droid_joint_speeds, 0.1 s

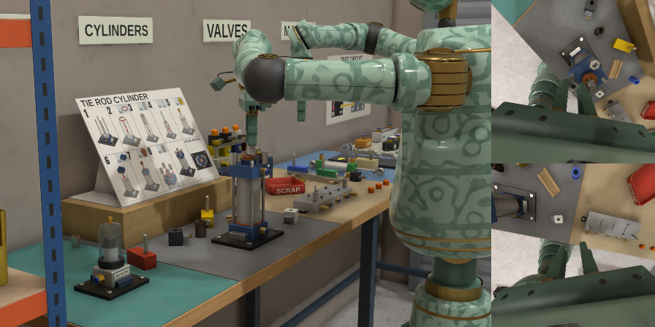R joints 114 47 -99 113 139 -109 88, 420 -201 281, -1 0 -100, 20 -98 0, 25. L joints 95 21 -81 92 132 -123 141, 472 65 255, 0 0 -100, 45 -89 0, 17. Torso joints 384. Base. Camera -17 1530 506, 32 -93 -20, -95 -33 0

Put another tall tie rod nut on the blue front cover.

[0.00, 0.00, 0.00, 0.00, 0.00, 0.00, 0.00, 0.77, -0.07, 0.01, -0.01, 0.03, -0.09, 0.05, -0.01, 1.00, 0.000, 0.000, 0.000, 0.00]
